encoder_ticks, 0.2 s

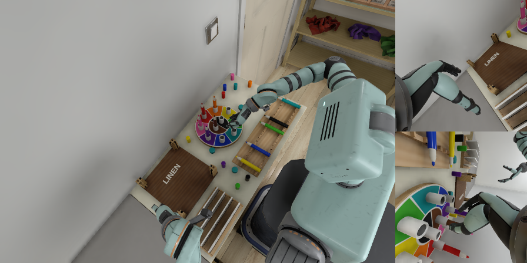R joints 42 70 -43 126 -122 34 114, 484 -133 838, 71 19 -68, -22 97 4, 20, tips 13 16 105, 13 63 105, 6 36 59. L joints -1 94 39 138 112 -96 80, 396 329 1006, 0 0 -100, -100 0 0, 81, tips 13 10 103, 18 -89 104, 3 -90 105. Torso joints 167. Base. Camera 223 294 1684, 37 -32 -87, -80 -59 -12
2528,2841,1557,3485,664,2437,3342,20,13,16,105,13,63,105,6,36,59,2041,3114,2490,3614,3323,952,2956,81,13,10,103,18,-89,104,3,-90,105,167,0,0,2048

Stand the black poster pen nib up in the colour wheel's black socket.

2546,2914,1565,3511,800,2491,3327,22,13,16,105,13,63,105,5,37,62,2041,3114,2491,3614,3324,951,2956,81,13,10,103,18,-89,104,3,-90,105,167,0,0,2048
